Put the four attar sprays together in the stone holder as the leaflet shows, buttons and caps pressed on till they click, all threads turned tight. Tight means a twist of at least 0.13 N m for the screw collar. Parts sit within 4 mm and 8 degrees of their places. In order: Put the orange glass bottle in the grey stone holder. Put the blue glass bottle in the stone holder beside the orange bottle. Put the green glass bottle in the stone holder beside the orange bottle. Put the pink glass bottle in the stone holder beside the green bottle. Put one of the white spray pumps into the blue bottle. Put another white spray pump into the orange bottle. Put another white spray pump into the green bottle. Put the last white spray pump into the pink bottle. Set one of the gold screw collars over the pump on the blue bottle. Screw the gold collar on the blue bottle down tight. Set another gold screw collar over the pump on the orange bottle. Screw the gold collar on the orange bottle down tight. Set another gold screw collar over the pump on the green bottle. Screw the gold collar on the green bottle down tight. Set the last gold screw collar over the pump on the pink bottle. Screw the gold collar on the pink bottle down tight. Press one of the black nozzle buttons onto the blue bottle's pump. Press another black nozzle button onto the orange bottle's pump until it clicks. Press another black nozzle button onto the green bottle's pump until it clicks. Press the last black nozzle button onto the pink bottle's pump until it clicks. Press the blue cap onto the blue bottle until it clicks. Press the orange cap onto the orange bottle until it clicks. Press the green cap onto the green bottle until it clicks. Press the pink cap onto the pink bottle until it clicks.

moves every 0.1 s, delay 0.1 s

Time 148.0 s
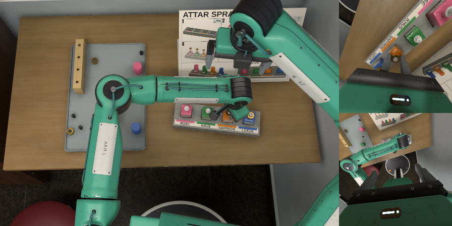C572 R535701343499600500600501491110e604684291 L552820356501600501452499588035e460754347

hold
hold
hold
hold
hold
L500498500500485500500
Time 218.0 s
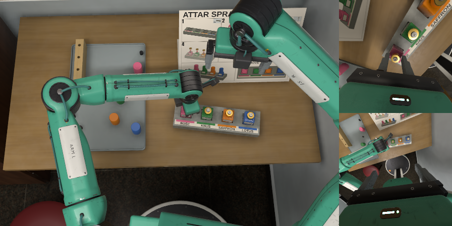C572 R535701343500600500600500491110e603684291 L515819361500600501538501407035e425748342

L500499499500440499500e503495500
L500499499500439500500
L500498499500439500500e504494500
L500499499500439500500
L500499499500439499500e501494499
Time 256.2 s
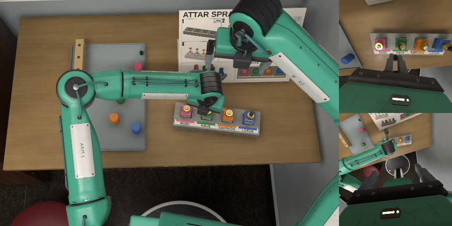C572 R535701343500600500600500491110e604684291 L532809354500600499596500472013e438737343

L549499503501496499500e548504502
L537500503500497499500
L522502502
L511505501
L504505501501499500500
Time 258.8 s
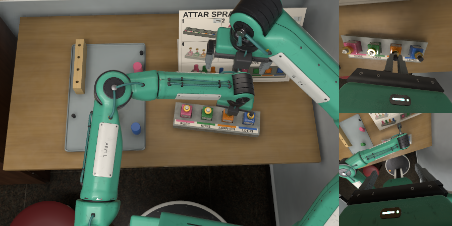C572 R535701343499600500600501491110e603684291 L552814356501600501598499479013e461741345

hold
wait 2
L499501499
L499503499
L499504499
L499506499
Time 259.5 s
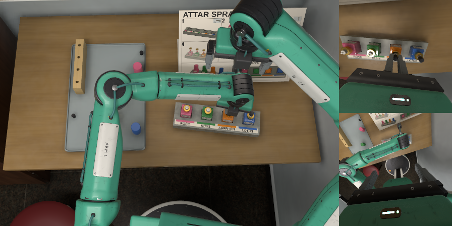C572 R535701343499600500600501491110e603684291 L552815356501600501598499479013e461742345

L500506499
L500505499
L500503499
L500500499
L500497499
L500495499
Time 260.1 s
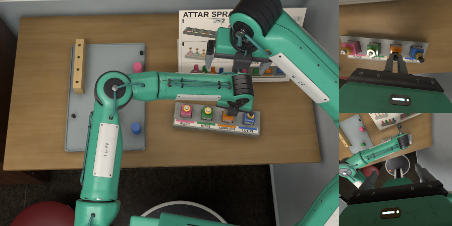C572 R535701344499600500600501491110e603684291 L552815356501600500598499479013e461742345

L499495499
L499496499
hold
hold
hold
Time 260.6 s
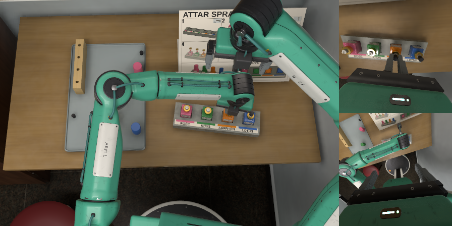C572 R535701343499600500600501491110e603684291 L552814356501600500598499479013e461742345

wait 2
L499501499
L499503499
hold
L499500499500500500511
hold
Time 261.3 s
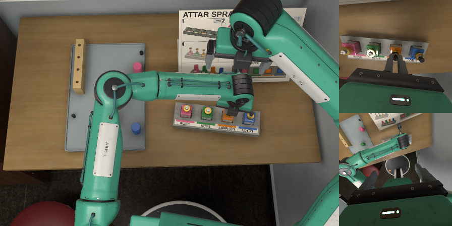C572 R535701343499600500600501491110e603684291 L552815356501600500598499479013e461742345

hold
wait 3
L500496499
L500492499e501495499
L498485499e498491498
L494480499500501500500e494490498
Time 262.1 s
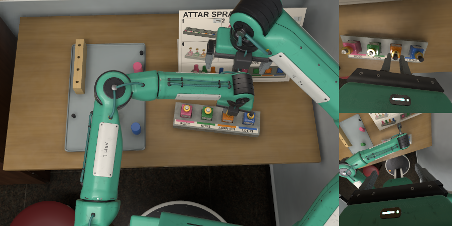C572 R535701343499600500600501491110e603684291 L552814356501600500598499479024e461741345

L484482500500504500500e484492499
L474488500500507500506
L460495500500511500500
L448499500500515500500
L439500501500517500500e442502495
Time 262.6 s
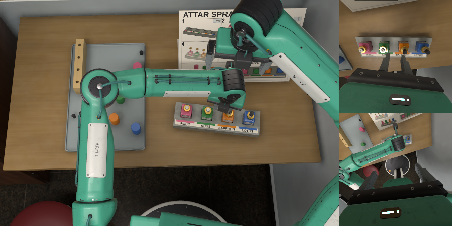C572 R536701343499600500600501491110e603684291 L542807356501600501595499469030e450737344

L435499500499518500500e438501490
L434498500499519500500e438503486
L434499500500519501500e440507483
L434500500500519501500e441508479
L434500500499518501500e443508475
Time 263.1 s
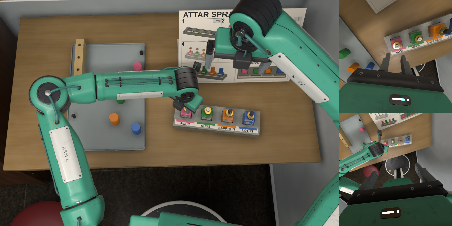C572 R535701343499600500600501491110e604684291 L508807357501600500580499440030e418739338

L434499500499518501500e443508470
L434499500500519501500e447509467
L434499500500519500500e450511464
L435499501500519500500e454512462
L435500501500519501500e457513460
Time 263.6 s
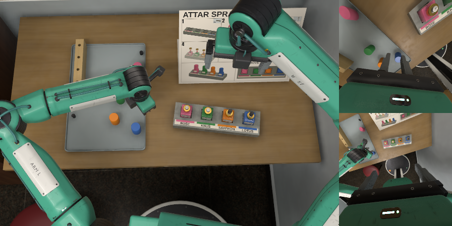C572 R535701343500600500600500491110e604684291 L473807358501600500555499416030e388743321

L435501500500519501500e462512459
L435503500500518501500e466512458
L435507500500518501500e470515459
L436515501500518501500e474518461
L439524500500518501500e479516464
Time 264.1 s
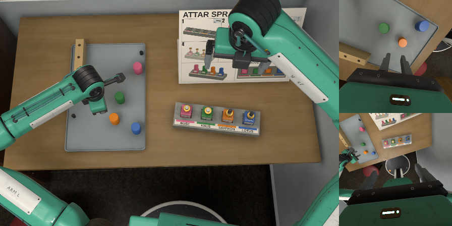C572 R535701343500600500600500491110e603684291 L439809358501600500523500403030e367751298

L448530500500516500500
L458531500500513500500
L472529500500508501500
L484525499501505501500
L493516499
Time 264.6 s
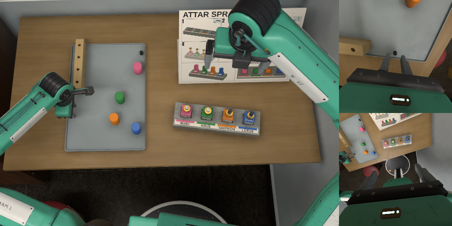C572 R535701343500600500600500491110e604684291 L412826359501600499497499400030e359759283

L498508499
hold
hold
hold
hold
hold
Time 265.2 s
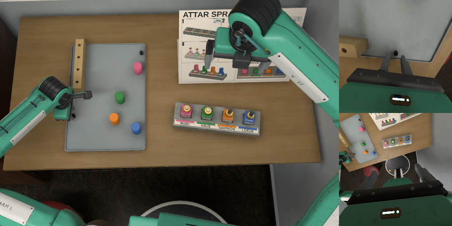C572 R535701343500600500600500491110e604684291 L411829359500600500496500400030e359759283

L503498499
hold
hold
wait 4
L501506499
L501513498
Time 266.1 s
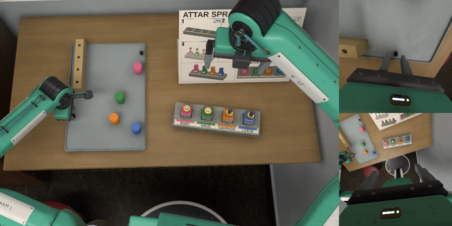C572 R535701343500600500600500491110e604684291 L412829359500600500496500400030e359759283

L501515498
L500513499
L500507499
hold
L501499499
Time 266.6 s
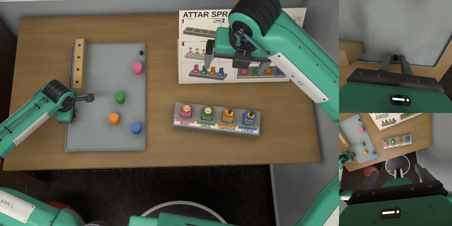C572 R535701343500600500600500491110e604684291 L412836359500600500496500400030e359760284

L501499499500500500470
hold
hold
hold
hold
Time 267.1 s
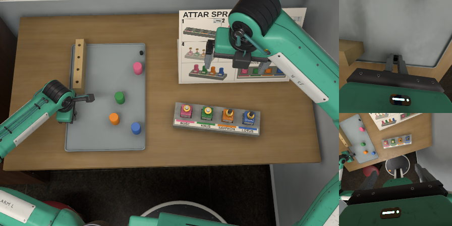C572 R535701343500600500600500491110e604684291 L412836359500600500496500400013e359760284

hold
L501496499
L503491499
L510480499500499500500
L519470500e505490510
L533462500500498500500
L545458500500496500500
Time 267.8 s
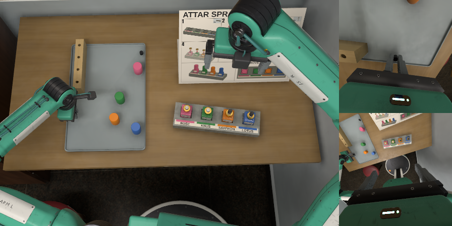C572 R535701343500600500600500491110e604684291 L416829359501600500497500400013e360759285

L556461499499495500500
L563466499500495500500e525480541
L566476499500495500500
L567486499500495500500
L567494498500495500500
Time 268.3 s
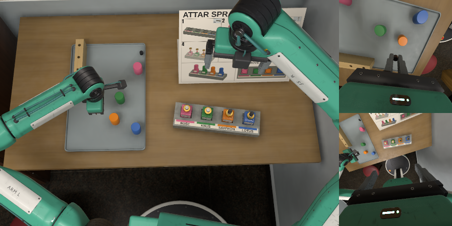C572 R535701343500600500600500491110e603684291 L444811359500600500505500400013e370750303

L567498499500495500500e543489545
L567499499500495499500e548489543
L567499499500495499500e550491540
L567499499501495500500e552494537
L567499499501495500500e556495534
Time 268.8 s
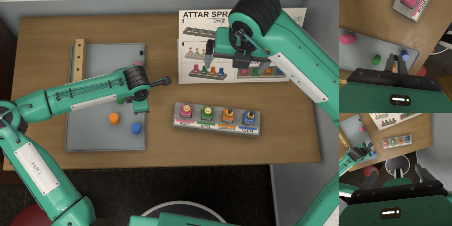C572 R535701343500600500600500491110e603684291 L480809359500600499515499401013e393744326

L567499499500495499500e559496530
L567499499500495499500e560497526
L565499499501495500500e561500522
L561499499501495500500e558501517
L551499499500496499500e549501511
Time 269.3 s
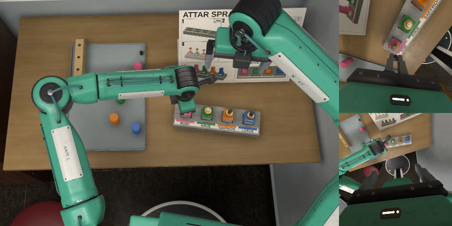C572 R535701343500600500600500491110e603684291 L515809358499600499524500403013e425741341

L540499499500497499500
L526502500501498499500
L514504499
L505505499
L501504499
